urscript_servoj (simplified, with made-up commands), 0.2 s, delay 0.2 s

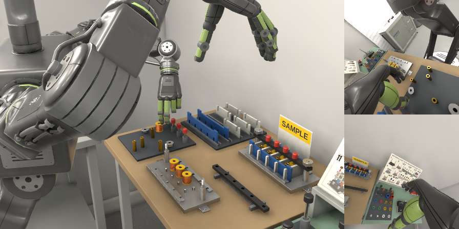R joints 132 51 -82 103 -84 101 -127, 424 -219 1335, 0 0 -100, 100 0 0, 96, tips 15 -12 123, 21 106 124, 4 106 125, -13 107 122, -28 104 102. L joints 62 81 -71 108 120 -73 -79, 341 312 965, -1 -1 -100, 15 99 -1, 41, tips 15 -19 124, 24 -75 125, 7 -75 126, -10 -40 66, -22 -39 60. Torso joints 467. Base. Camera 251 -884 1542, 8 90 -43, 99 -11 -3
right: servoj([2.3011, 0.8834, -1.4338, 1.7908, -1.4733, 1.7560, -2.2202])
right: rq_move(0)
right: set_thumb([0.015, -0.012, 0.123])
right: set_index([0.021, 0.106, 0.124])
right: set_middle([0.004, 0.106, 0.125])
right: set_ring([-0.013, 0.107, 0.122])
right: set_little([-0.028, 0.104, 0.102])
left: servoj([1.0737, 1.4136, -1.2350, 1.8931, 2.0988, -1.2786, -1.3822])
left: rq_move(147)
left: set_thumb([0.015, -0.019, 0.124])
left: set_index([0.024, -0.075, 0.125])
left: set_middle([0.007, -0.075, 0.126])
left: set_ring([-0.010, -0.040, 0.066])
left: set_little([-0.022, -0.039, 0.060])
set_torso([0.467])
set_base([0.000, 0.000, 0.0000])

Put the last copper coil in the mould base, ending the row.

right: servoj([2.3004, 0.8823, -1.4344, 1.7894, -1.4742, 1.7558, -2.2212])
left: servoj([1.0023, 1.5629, -1.2364, 1.7472, 2.1939, -1.2880, -1.5788])
left: set_thumb([0.015, -0.020, 0.124])
left: set_middle([0.006, -0.075, 0.126])
left: set_ring([-0.010, -0.041, 0.066])
left: set_little([-0.021, -0.039, 0.060])
